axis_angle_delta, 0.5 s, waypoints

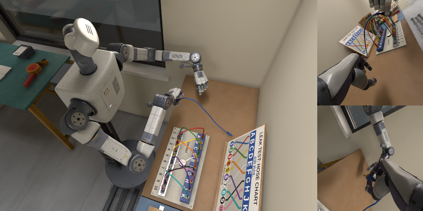R 418 190 204, 45 23 -86, -22 96 15, 1, tips 18 35 106, 19 57 107, 6 45 63, -10 42 56, -22 42 51. L 512 353 117, 15 -26 -95, -44 84 -31, 16, tips 15 -25 125, 15 -68 126, 6 -44 74, -10 -40 66, -22 -39 60. Base. Camera 606 -537 1203, -24 54 -81, 95 30 -8

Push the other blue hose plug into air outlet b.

right position: 1.4 1.4 4.3; rotation: 0.23 -0.94 0.26 22.9; gripper: 0.0; thumb: 0.3 2.5 -1.8; index: 0.6 -2.5 -2.0; middle: 0.0 -0.1 0.0; ring: 0.0 0.0 0.0; little: 0.0 0.0 0.0
left position: 7.2 -2.2 0.0; rotation: -0.38 0.69 0.61 7.8; thumb: 0.1 0.0 0.0; index: 0.0 0.0 0.0; middle: 0.0 0.0 0.0; ring: 0.0 0.0 0.0; little: 0.0 0.0 -0.1
base: 0.0 0.0 0.0
